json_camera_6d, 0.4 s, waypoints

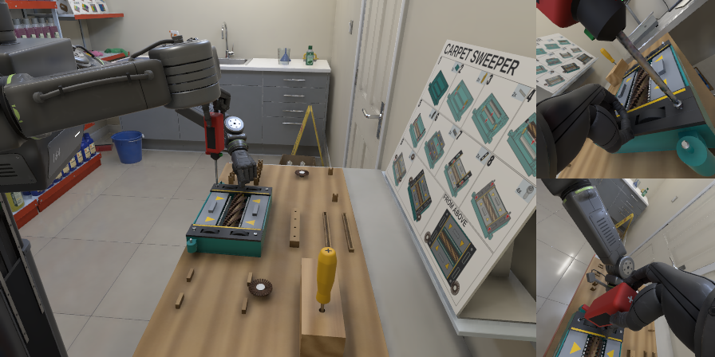R -149 -161 960, 1 90 44, 37 -41 83, 35, tips 12 13 105, 20 61 105, 5 62 105, -9 36 47, -18 35 43. L -77 31 1042, 10 99 13, -32 -9 94, 0, tips 14 -35 89, 16 -44 91, 6 -36 59, -9 -34 52, -18 -33 47. Base. Camera 548, 1 -90 -44
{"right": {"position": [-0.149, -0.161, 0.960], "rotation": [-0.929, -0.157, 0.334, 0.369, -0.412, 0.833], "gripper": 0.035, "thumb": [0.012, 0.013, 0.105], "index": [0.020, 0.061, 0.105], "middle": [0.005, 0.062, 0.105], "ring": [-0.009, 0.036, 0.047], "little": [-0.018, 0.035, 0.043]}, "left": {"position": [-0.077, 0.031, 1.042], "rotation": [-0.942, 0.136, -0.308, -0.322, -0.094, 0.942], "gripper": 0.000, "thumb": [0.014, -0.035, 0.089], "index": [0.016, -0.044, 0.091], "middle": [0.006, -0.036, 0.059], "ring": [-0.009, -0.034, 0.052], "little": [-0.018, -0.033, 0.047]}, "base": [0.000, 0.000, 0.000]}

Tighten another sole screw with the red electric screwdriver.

{"right": {"position": [-0.148, -0.160, 0.961], "rotation": [-0.929, -0.157, 0.335, 0.370, -0.410, 0.834], "gripper": 0.020, "thumb": [0.017, 0.057, 0.086], "index": [0.017, 0.041, 0.098], "middle": [0.004, 0.040, 0.095], "ring": [-0.009, 0.036, 0.047], "little": [-0.018, 0.035, 0.043]}, "left": {"position": [-0.077, 0.034, 1.044], "rotation": [-0.942, 0.134, -0.309, -0.322, -0.090, 0.943], "gripper": 0.000, "thumb": [0.015, -0.034, 0.089], "index": [0.017, -0.042, 0.091], "middle": [0.006, -0.036, 0.059], "ring": [-0.009, -0.034, 0.052], "little": [-0.018, -0.033, 0.047]}, "base": [0.000, 0.000, 0.000]}
